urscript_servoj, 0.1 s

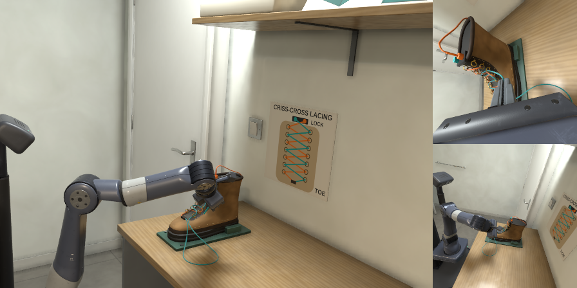R joints 33 18 54 48 93 -26, 528 -108 162, 54 54 -65, 21 -83 -51, 2. Torso joints 172. Base. Camera -205 -1167 642, 56 80 -21, 83 -56 6
servoj([0.5813, 0.3224, 0.9351, 0.8410, 1.6249, -0.4585])
rq_move(251)
set_torso([0.172])
set_base([0.000, 0.000, 0.0000])

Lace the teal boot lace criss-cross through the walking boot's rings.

servoj([0.5321, 0.2528, 0.9279, 0.6826, 1.5905, -0.1316])
rq_move(254)
set_base([0.000, 0.000, 0.0007])
